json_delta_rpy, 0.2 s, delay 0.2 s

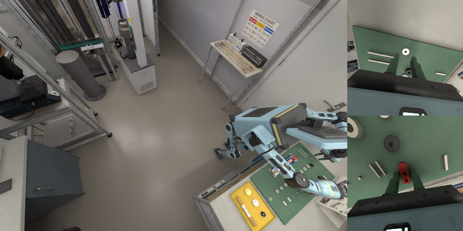R 602 21 846, 1 0 -100, 19 98 0, 31. L 454 298 888, 0 0 -100, 100 0 0, 32. Base. Camera 24 -1031 1997, -42 26 -87, 46 89 5

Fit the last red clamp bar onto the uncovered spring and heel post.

{"left": {"position": {"x": 0.5, "y": -0.4, "z": -3.3}}}
